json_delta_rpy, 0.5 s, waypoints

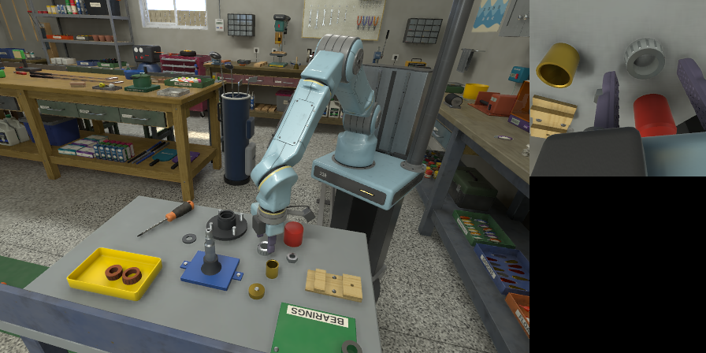R 633 109 36, 0 0 -100, -32 -95 0, 53. Camera 1024 470 505, -63 -63 -46, -72 70 3

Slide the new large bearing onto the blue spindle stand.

{"arm": {"position": {"x": 0.1, "y": -6.2, "z": -22.0}, "rotation": {"roll": 0.6, "pitch": 0.0, "yaw": -0.8}}}
